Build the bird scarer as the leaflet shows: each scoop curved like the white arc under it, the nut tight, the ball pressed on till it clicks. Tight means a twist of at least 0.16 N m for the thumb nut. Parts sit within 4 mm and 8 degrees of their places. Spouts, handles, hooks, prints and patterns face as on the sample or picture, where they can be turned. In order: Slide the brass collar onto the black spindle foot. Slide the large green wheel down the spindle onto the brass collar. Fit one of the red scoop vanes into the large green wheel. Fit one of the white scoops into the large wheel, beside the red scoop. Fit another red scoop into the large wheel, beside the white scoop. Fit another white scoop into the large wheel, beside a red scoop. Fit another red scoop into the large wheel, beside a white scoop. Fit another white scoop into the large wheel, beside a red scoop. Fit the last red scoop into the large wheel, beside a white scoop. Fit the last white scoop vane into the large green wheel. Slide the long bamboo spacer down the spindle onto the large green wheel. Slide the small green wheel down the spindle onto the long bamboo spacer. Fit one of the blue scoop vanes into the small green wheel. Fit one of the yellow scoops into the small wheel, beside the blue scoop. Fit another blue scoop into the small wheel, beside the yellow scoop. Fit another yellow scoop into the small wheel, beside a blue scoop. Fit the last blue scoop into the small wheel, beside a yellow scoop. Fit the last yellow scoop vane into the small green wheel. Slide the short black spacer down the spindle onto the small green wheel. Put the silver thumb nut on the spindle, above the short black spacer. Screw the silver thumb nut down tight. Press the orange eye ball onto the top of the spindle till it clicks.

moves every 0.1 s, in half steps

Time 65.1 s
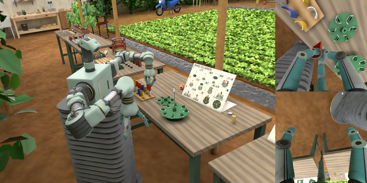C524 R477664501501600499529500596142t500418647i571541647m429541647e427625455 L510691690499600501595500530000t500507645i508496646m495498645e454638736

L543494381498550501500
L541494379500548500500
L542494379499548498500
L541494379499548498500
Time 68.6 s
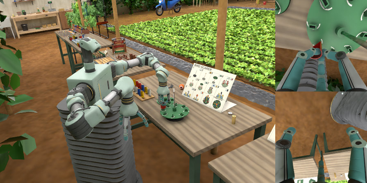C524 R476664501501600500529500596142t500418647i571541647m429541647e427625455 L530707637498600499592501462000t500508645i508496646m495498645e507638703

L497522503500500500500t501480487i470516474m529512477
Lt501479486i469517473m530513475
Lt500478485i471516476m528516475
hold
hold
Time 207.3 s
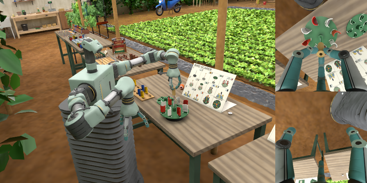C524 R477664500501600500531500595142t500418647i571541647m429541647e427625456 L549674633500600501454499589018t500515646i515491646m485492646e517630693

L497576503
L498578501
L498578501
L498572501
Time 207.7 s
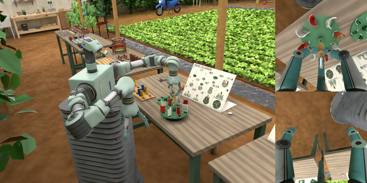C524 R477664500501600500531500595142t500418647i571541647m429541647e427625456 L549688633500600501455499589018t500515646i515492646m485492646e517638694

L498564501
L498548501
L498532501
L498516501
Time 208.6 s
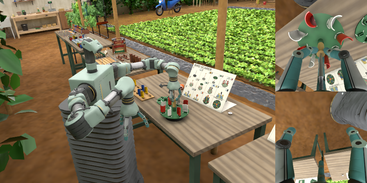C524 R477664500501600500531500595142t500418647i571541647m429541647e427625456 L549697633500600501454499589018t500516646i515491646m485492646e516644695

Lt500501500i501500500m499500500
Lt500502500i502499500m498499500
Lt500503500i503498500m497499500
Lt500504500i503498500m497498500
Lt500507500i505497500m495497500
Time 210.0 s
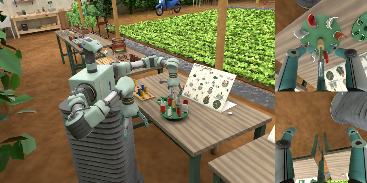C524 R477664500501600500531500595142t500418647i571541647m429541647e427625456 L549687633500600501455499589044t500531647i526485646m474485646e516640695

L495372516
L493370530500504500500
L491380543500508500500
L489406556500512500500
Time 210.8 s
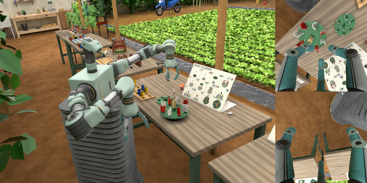C524 R477664500501600500531500595142t500418647i571541647m429541647e427625456 L546662652501600500466500594046t500531647i527485646m473485646e508624705

L484558611501520502500
L485578608500522500500
L486590604500522500500
L486598597500524500500
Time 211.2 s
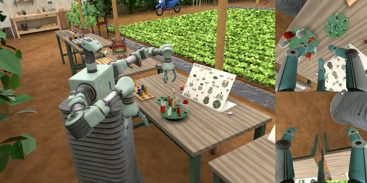C524 R477664501501600500531500595142t500418647i571541647m429541647e427626456 L544675671500600500478500598046t500531647i527485646m473485646e496630718

L484602594502524499500
L484604592502524499500
L486604591500524500500
L486608587500524500500
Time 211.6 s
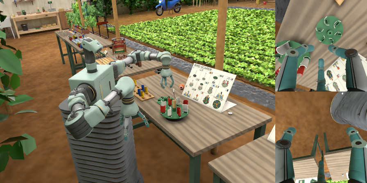C524 R477664501501600500531500595142t500418647i571541647m429541647e427626456 L542693686500600500492500600046t500531647i527485646m473485646e485636726

L489608582500524500500
L488604567499520498500
L491594551499516498500
L493572532
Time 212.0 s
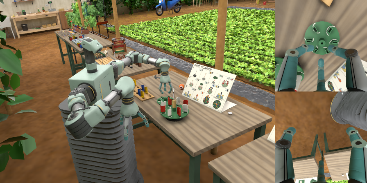C524 R477664501501600499531500595142t500418647i571541647m429541647e427626456 L540711697500600500504500600046t500531647i527485646m473485646e478639729

L495550516
L497524505
L496510501
L497500499
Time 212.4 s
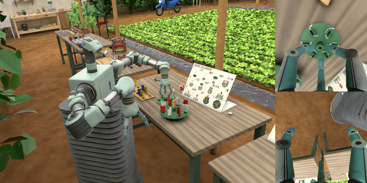C524 R477664501501600499531500595142t500418647i571541647m429541647e427625456 L540716699500600500505500600046t500531647i527485646m473485646e478640729

hold
L497496499500502500500
hold
hold
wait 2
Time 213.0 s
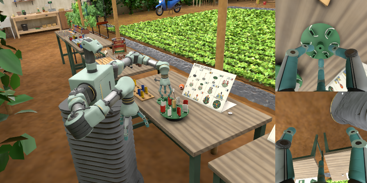C524 R477664501501600499531500595142t500418647i571541647m429541647e427625456 L540716699500600500505500600046t500531647i527485646m473485646e478640729

hold
L499496498
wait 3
L497506497
L498518494500498500500
L496534495
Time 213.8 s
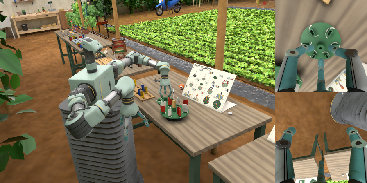C524 R477664501501600499531500595142t500418647i571541647m429541647e427625456 L540718698500600500505500600046t500531647i527485646m473485646e479640729

L498544494t500496500i497502500m503502500
L497544497t500495500i496502500m504502500
L497536499t500495500i496502500m504502500
L498520501t500495500i496502500m504502500
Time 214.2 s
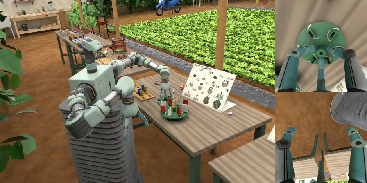C524 R477664501501600499531500595142t500418647i571541647m429541647e427625456 L540725698500600500505500600038t500526647i523487646m477486646e481642728

Lt500495500i496502500m504502500
Lt500495500i496502500m504502500
Lt500495500i496502500m504502500
Lt500495500i496502500m504502500
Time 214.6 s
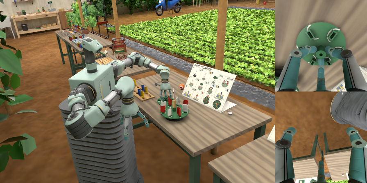C524 R477664501501600499531500595142t500418647i571541647m429541647e427625456 L540726698500600500505500600027t500520647i519489647m481489647e481642728

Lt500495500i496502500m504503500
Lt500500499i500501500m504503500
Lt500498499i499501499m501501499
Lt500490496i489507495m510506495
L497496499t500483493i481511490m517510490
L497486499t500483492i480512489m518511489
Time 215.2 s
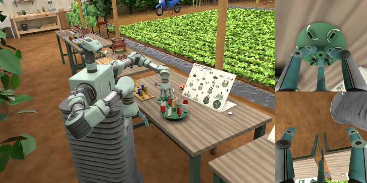C524 R477664501501600499531500595142t500418647i571541647m429541647e427625456 L540726698500600500505500600022t500517647i517489646m484490646e481642728

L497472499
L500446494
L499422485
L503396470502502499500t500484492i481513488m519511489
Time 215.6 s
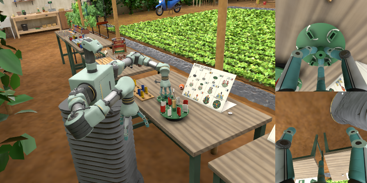C524 R477664501501600499531500595142t500418647i571541647m429541647e427625456 L540717696500600500505500600021t500517646i517489646m484490646e480641728

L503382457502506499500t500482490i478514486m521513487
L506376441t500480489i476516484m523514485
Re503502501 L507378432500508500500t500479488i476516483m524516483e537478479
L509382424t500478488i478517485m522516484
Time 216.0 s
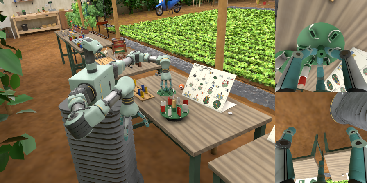C524 R477664501501600499531500595142t500418647i571541647m429541647e427625456 L542698687500600500508500600019t500519647i513489645m487489645e482638727

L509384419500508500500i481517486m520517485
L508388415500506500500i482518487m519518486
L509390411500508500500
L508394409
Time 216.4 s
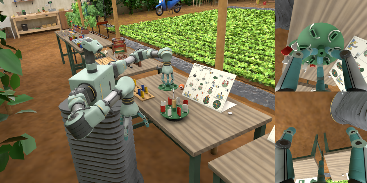C524 R477664501500600499531500595142t500418647i571541647m429541647e427626456 L543679673501600500512500599019t500519647i513489645m488489645e491633721

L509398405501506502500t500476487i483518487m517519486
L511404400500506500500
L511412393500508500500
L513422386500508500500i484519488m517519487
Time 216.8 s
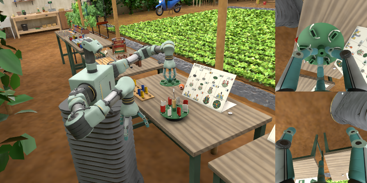C524 R477664501500600499531500595142t500418647i571541647m429541647e427626456 L546663656500600501516499599019t500520647i512490645m487490645e503625711

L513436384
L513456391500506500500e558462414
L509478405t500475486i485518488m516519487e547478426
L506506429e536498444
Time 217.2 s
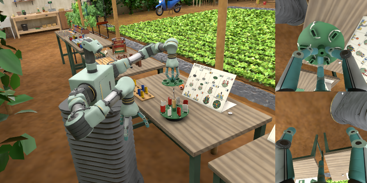C524 R477664500501600500531500595142t500418647i571541647m429541647e427626456 L548657638500600501519499598019t500520647i513490645m487490645e513619697

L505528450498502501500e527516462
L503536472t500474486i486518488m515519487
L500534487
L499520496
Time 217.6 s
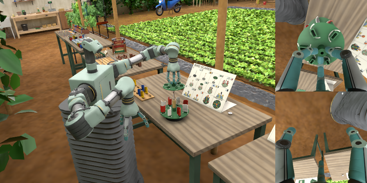C524 R477664500501600500531500595142t500418647i571541647m429541647e427626456 L549663632500600500520500598019t500521647i513491645m487491645e517621692

Li487518489m514520488
hold
L496498501
hold
Li488518489m513520488
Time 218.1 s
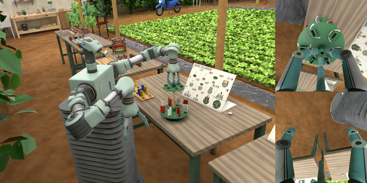C524 R477664500501600500531500595142t500418647i571541647m429541647e427626456 L549664632500600500520500598019t500521647i513491645m487491645e517622692

hold
Lt500473485i489518490
hold
L498496501
Li490518491m512520489
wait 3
L497498503i491519491m511520489
hold
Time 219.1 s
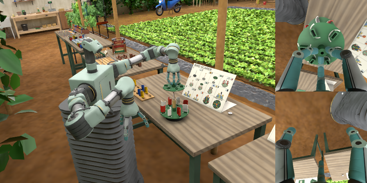C524 R477664500501600500531500595142t500418647i571541647m429541647e427626456 L549664632500600500520500598019t500521647i513491645m487491645e517622692

hold
L498496501
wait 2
L497500497508500498500
L496502495511500496500
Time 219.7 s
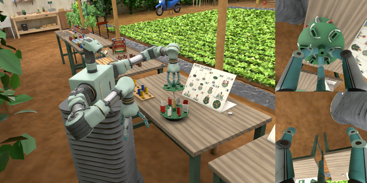C524 R477664500501600500531500595142t500418647i571541647m429541647e427626456 L549664632500600501520499598019t500521647i513491645m487492645e517622692

L496508495511500496500
L497510497
L497514499
L498514501t500472484
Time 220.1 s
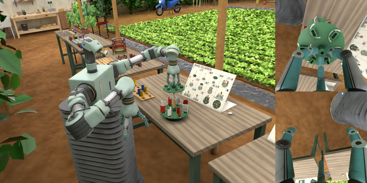C524 R477664500501600500531500595142t500418647i571541647m429541647e427626456 L549666632501600506520494598019t500521647i513491645m487492645e518622690

hold
hold
hold
hold
L496506501
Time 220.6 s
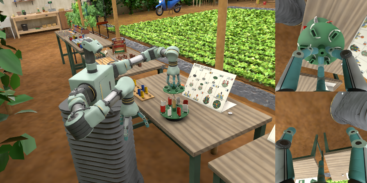C524 R477664500501600500531500595142t500418647i571541647m429541647e427626456 L549667632501600506520494598019t500521647i513491645m487492645e518623690

L496516501
L498528501
L498534501
L499538503
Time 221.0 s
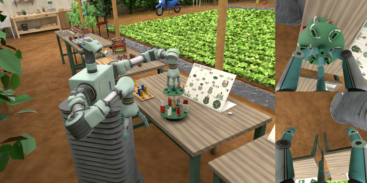C524 R477664500501600500531500595142t500418647i571541647m429541647e427626456 L549672632501600506520494598019t500521647i513491645m487492645e518626691

L499542503
L497556503t500471484i492518492m511519490
L499578503503500501500t500474487i479513485m522513485
L501568502
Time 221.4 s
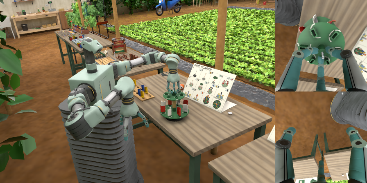C524 R477664500501600500531500595142t500418647i571541647m429541647e427626456 L549682632501600507520493598019t500521647i513491645m488491645e518631691

L498556501
L498540501i479515485m520516486
L497528499
L498514501
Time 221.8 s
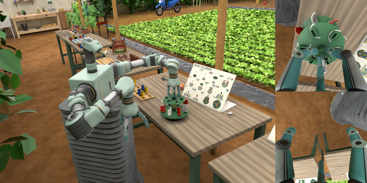C524 R477664500501600500531500595142t500418647i571541647m429541647e427626456 L549689632502600507520493598019t500521647i512490645m488490645e518636692

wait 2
Lt500475488i479516485m520517485
hold
Lt500481491i484513489m516513489
Lt500493497i494504497m506505497
Lt500501500i501500500m500499500
Lt500502499i502499500m498499500
L498500501t500503499i503498500m497498500
